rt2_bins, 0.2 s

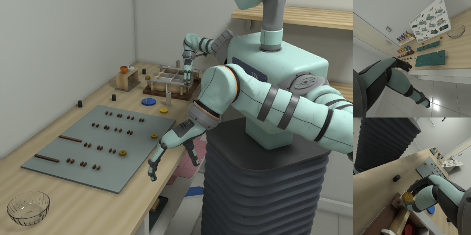R -34 -652 87, 0 0 -100, 65 76 0, 21, tips 12 22 104, 20 56 105, 5 55 105. L 484 314 362, 0 0 -100, -100 0 0, 81, tips 13 10 103, 18 -89 104, 3 -90 105. Base. Camera 754 893 828, -38 -79 -48, -91 42 2

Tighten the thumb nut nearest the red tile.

0 128 128 128 127 128 49 245 130 138 123 127 123 126 127 124 126 128 128 128 128 128 128 0 128 128 128 128 128 128 128 128 128 128 128 128
